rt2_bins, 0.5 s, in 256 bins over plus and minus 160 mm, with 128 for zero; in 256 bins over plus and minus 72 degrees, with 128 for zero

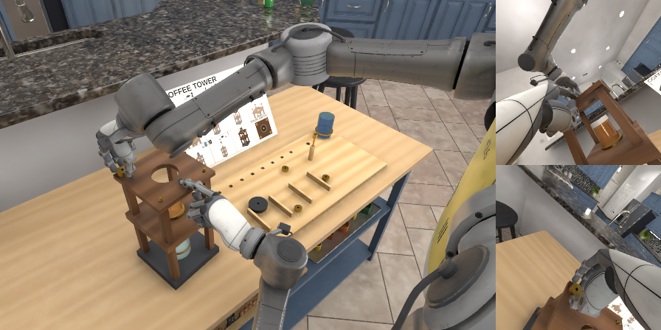R 728 130 320, 0 -1 -100, 100 -9 0, 22, tips 16 32 133, 26 73 136, 6 68 134, -11 45 62. L 569 90 251, 87 6 -49, -49 -4 -87, 0, tips 27 -85 102, 31 -119 131, 5 -44 70, -11 -40 63. Base. Camera 186 463 836, 42 -64 -65, -83 -56 2

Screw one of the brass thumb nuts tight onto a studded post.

0 129 128 128 129 128 197 226 129 136 127 127 120 127 128 125 128 128 127 133 128 128 128 128 128 128 255 128 128 128 128 128 128 128 128 128 128 128 128 128 128 128
